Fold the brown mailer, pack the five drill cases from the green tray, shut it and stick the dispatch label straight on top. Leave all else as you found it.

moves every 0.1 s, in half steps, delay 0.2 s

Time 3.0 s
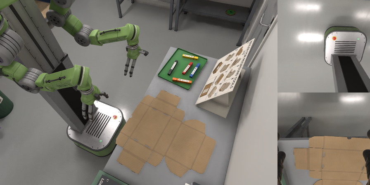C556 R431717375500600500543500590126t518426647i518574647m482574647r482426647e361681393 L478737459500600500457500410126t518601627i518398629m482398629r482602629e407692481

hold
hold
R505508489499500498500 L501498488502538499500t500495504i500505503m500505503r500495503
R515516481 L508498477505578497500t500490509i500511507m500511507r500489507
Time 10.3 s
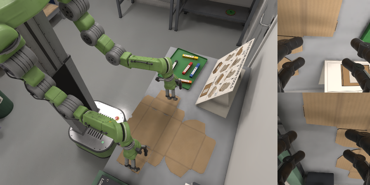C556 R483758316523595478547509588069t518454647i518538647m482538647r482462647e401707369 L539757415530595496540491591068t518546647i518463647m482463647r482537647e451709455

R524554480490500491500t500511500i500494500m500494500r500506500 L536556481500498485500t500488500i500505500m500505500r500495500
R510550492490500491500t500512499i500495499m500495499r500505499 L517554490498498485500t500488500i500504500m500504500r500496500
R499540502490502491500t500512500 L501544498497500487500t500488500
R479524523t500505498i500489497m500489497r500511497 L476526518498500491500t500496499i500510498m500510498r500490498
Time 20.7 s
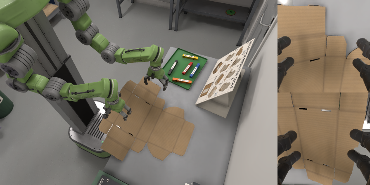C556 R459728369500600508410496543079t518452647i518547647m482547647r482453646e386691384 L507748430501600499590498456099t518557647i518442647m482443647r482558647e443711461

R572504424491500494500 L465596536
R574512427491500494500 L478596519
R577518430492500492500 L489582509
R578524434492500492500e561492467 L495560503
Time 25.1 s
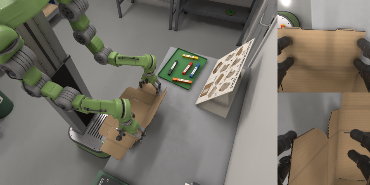C556 R474738345510599495411511544079t518452647i518547647m482548647r482455647e402698375 L499775441500600500589500455099t518558647i518442647m482443647r482559647e429723470

R403526550r500502500 Lr500498500
R404542548
R411556546r500501500
R415568545r500501500e405522536 Lr500497501
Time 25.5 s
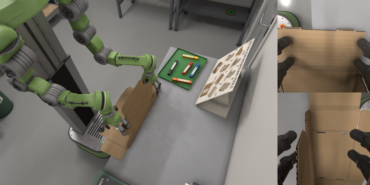C556 R453740355510599495411511544079t518452647i518547647m482548647r482455647e382703383 L499775441500600500589500455099t518558647i518443647m482443647r482559646e428723470

R425578540 Lm500505501
R435584534r500500499 Li500509501
R461558522r500499500 Lt500499500
R488522507 Lr500496502
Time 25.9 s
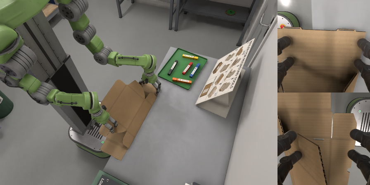C556 R435754364509599495411510544079t518452647i518547647m482548647r482455647e362708391 L498775441500600500589500455099t518558647i518443647m482443647r482559646e428724470

R521478491 Li500508501
R548446478500500500500 Lr500495502
R567434468497500495500r500503501
R573438460496500493500 Lm500504500r500494501
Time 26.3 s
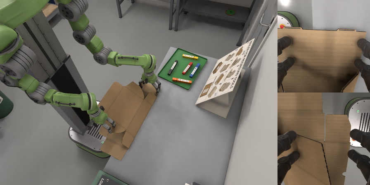C556 R434755364509599496411510544079t518452647i518547647m482548647r482452646e357710393 L498775441501600499589499455098t518557647i518444647m482444647r482560646e428724470

R575450452496500493500 Li500507501m500504500
R575462444496500493500 L496520501500496500500r500494501
R574474435496500491500r500501500 L491496495500490500500m500504501
R565482429494500490500 L484470489500480500500t500502500i500506502m500502501r500496502
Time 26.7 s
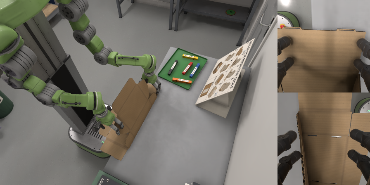C556 R449743355514599493411515543079t518452647i518547647m482548647r482453647e371706387 L499776441500600500589500455098t518557647i518443646m482443646r482559646e428724470

R520494427r500499500 L480450474499456498500t500508500i500494501m500492500r500504501
R466506433 L473446462499430498500t500513500i500482500m500484500r500515500
R424516467 L466456451500418500500t500511501i500479499m500482500r500518499
R407524506t500502500i500498500m500498500r500501500 L464468442499414502500i500485498m500488499
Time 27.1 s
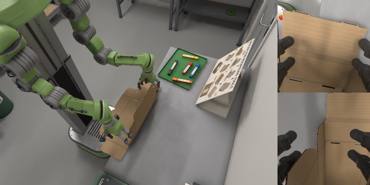C556 R460740342518598491412520543079t518452647i518547647m482548647r482454647e383705381 L497771438500600500595499470096t518560647i518447648m482444647r482556648e427723470

R425546540t500507500i500495500m500492500r500507500 L469482438499414502500t500505500
R455572560t500510500m500495500r500509500 L474492437499416502500t500504499
R473580576t500504500i500495500m500495500r500504500 L477504434498416501500m500499500
R476570587500500500500t500504500i500495500m500495500r500504500 L479514434498416501500
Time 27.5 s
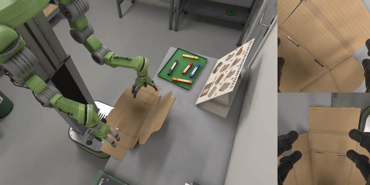C556 R442748343519598491412521543073t518456647i518545647m482544647r482456647e370708387 L489763425501600500593499538126t518573647i518426647m482427647r482574647e427720467

R474554596499500496500i500495500 L484524438498420499500
R472544604499500489500t500506499i500493499m500493499r500508498 L489532443498430499500
R472536609498498483500t500501500i500499500m500499500r500502500 L495540457498456499500
R476532610498498479500i500499500 L501546475498482499500
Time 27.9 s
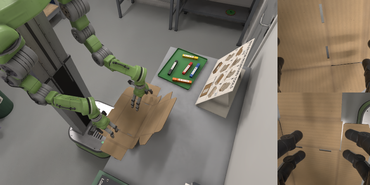C556 R438762361520597489413523543062t518462647i518539647m482539647r482461647e356713394 L486767411500600500556499583126t518574647i518426646m482426647r482574647e428717462

R483534609498498477500 L503548490
R490540605498496477500r500499500 L502544499
R501550581499496481500 L501526502
R514558549500498485500 Lt500499500r500499500
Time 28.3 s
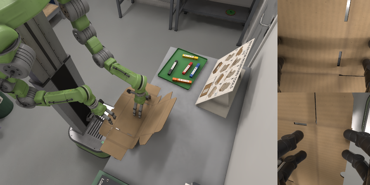C556 R434769384534593487416537541059t518462647i518537646m482538647r482463647e337713390 L486776406500600500544500590126t518575646i518426646m482425646r482575647e429718459

R536546512 L499522504t500498501
R551524487 Li500501501m500501500r500498500
R540508482 Lt500497501
Lr500498501
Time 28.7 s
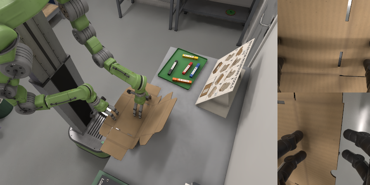C556 R438778392542590486419544540059t518462647i518537646m482538647r482463647e336715382 L486776406501600499544500590126t519576646i518426646m482426647r482575646e430718459

hold
Lt499496502r500498502
R504500499 Lm500501501r500497502
hold
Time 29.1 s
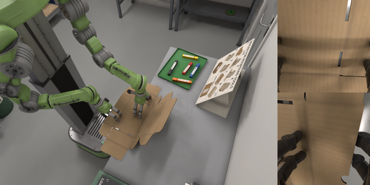C556 R441779390542590487419544540059t518462647i518537646m482538647r482463647e339717385 L486776406501600499544500590126t519576646i518425646m482426646r482575646e430718459

R505490504501502502500 Lt499495502
R506472508506504510500
R511456507510504517500 Li500502501r500496501
R519448499511502522500m500499500 Lt499495502m500502501
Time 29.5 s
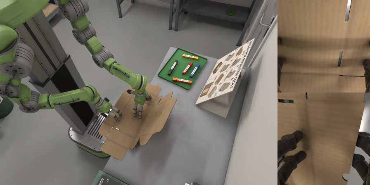C556 R441777390541590487419543541059t518462647i518537646m482538647r482463647e340717385 L486776406501600499544500590126t519575646i518425646m482425646r482575647e430718459

R530446489510500524500e569490521 Lt499494502e496508505
R538450483511500522500m500497499
R547456480511502520500m500496499
R554466475508502517500 Li500503501
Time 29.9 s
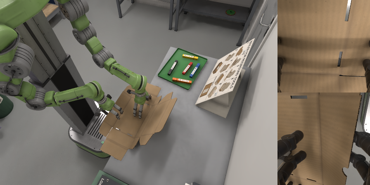C556 R444768390528596493415528544060t518462647i518539647m482540647r482463647e349716388 L486776406501600500544500590126t518575646i518425646m482425647r482574646e430718459

R560478471507500512500
R562492469504500509500i500496500m500493500 Lt499494503
R560506469i500495500 Lt499493503m500503501
R558520470501500502500i500494500m500492500
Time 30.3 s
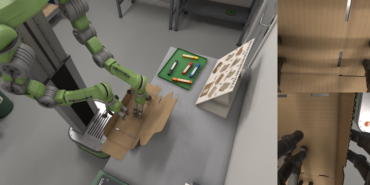C556 R454763385517598499412516546063t518462647i518541647m482541647r482463647e366715389 L486776406501600499543500590126t519575646i518425646m482425647r482574646e430718459

R546526477i500493500 Li500504502r500496502
R524516488m500493499
Ri500493499
Ri500492499 Lm500503501
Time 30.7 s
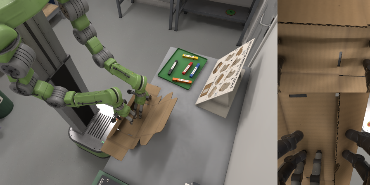C556 R464766380515599500412513546062t518462647i518541647m482538647r482463647e379714388 L486776406501600500543500590126t519575647i518425646m482425646r482574646e430718458

R505502497i500492499 Lt499492503
Ri500492499 Lt499492502
Rm500496500
R487500503i500491500 Li500505502
R451494514 Lt499492503m500504501r500495501
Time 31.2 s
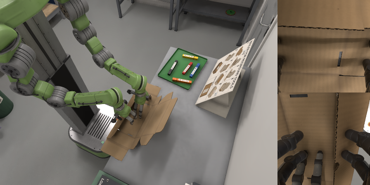C556 R464766380515599500412513546061t518462647i518540647m482537646r482463647e379715388 L486776406501600500543500590126t518575646i518425646m482425646r482574647e430718458

R421496509i500493500m500498500
R411506484m500502500 Li500506502
R421514454502500499500i500499499m500504500 Lm500504502
R438518429507500498500i500501500 Lt499491503
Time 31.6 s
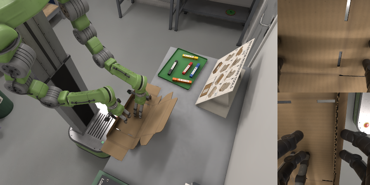C556 R455765382516599500412514546054t518462647i518533646m482533646r482463647e370715389 L486776406501600500543500590126t519575646i518425646m482425646r482574646e430718458

R452518418512498495500i500505500m500503500 Li500506502r500496502
R457518414512498493500i500506501
R468512419510498494500
R492502429507498496500 Li500507503
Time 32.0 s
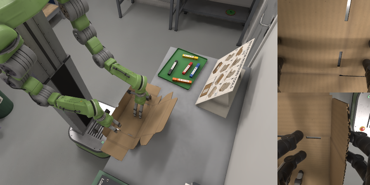C556 R440768367519598507412514546056t518462647i518534646m482537646r482463647e358715392 L486776406501600500543500590126t518575646i518425646m482425646r482574646e430718458

R525492447504500499500i500501500e545508473
R558486468502500501500e556506461 Lm500505502
R573482497e553502465 Lt499490503
R569478527m500497500e539498479
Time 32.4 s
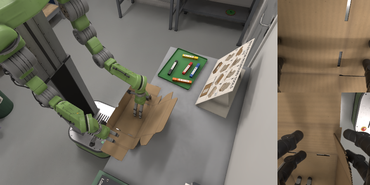C556 R440768354522597512412514546059t518462647i518537647m482540646r482463647e363716391 L486776406501600500543500590126t518575646i518425646m482426646r482574646e430718458

R552480553m500496500 Li500508503
R532486573
R511498582m500496500
R491516580 Lt499490504
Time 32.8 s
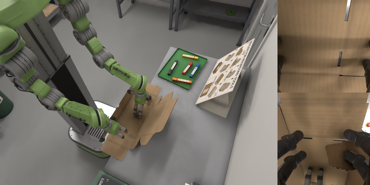C556 R452765359522597512412514546059t518462647i518538647m482540647r482463647e371716387 L486776406501600500543500590126t518575646i518425646m482426646r482574646e430719459

R488514544t500505500i500495500m500495500r500505500
R505492474t500511500i500489500m500491500r500511500 Lr500496502
R514480417t500512500i500488500m500488500r500512500 Li500509503
R504494393t500512500i500487500m500489500r500512500
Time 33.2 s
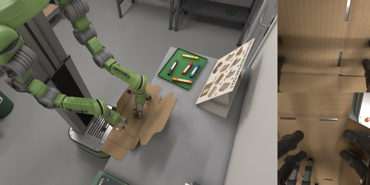C556 R452765372522597512412514546055t518465647i518536647m482534647r482464647e366717389 L486776406501600500543500590126t518574647i518425646m482426646r482574647e430719458

R493512390t500506498i500491498m500491498r500509498 Lt499490503
R493518388t500515495i500479493m500479493r500521493 Lm500505502
R503520389t500501500i500499500m500499500r500501500
R519524391t500507499i500490498m500491498r500509498 Lt499489503
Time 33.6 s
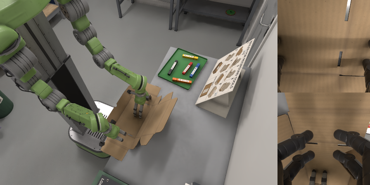C556 R452765351522597513412514546028t518478646i518522646m482521646r482478646e374716385 L486776406501600500543500590126t518574647i518425646m482426647r482574647e430719458

R543528404t500495502i500508503m500509503r500492503
R569528430t500497501m500506502r500495502 Li500509504
R579526476 Lr500496501
R571518538t500498501 Li500510504
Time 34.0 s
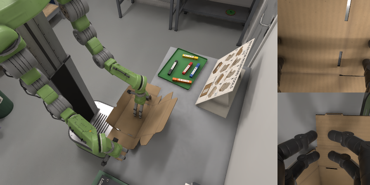C556 R456769331522597513412514546014t518484645i518514645m482514644r482485644e385714373 L486776406501600500543500590126t518574646i518425646m482426647r482574647e430719458

R536504574
R487488571
R453476558
R444476555
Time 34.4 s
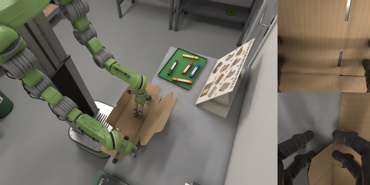C556 R468772337522597512412514546026t518479647i518521646m482521646r482479647e392713371 L486776406501600500544500590126t518574646i518425647m482426647r482574646e430719459

R458478563
R487480571 Li500510503
R517484573r500503499
R542492567
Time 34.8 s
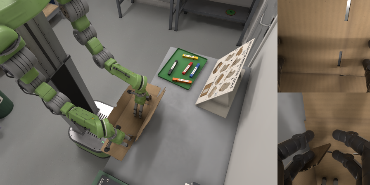C556 R459768347523597512413515546026t518479647i518521646m482521646r482477647e380716380 L486776406501600500543500590126t518574646i518426647m482426647r482574646e430719458

R559504556r500503499 Lt500489504
R571518538r500502499
R561522521 Li500511503
R535514508 Lr500496502
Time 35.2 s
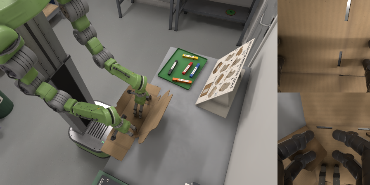C556 R468766362522597512412514546026t518479647i518521646m482521646r482480646e382716383 L486776406501600500543500590126t518574646i518426646m482426647r482574646e430719458

hold
Rr500499501
Rr500498501 Li500510504
hold
